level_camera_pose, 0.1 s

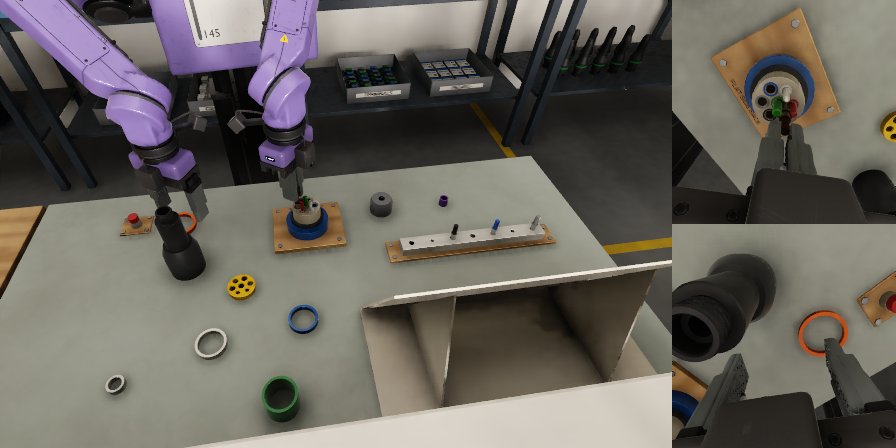R -293 510 534, 0 100 0, -93 0 37, 74. L -89 501 563, 0 100 0, -48 0 -88, 7. Base. Camera 601, -1 72 69, 100 2 0
R427627384500600500407500537074 L478625391500600500452500412007 B500500500

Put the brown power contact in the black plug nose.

L478627391500600500452500412000
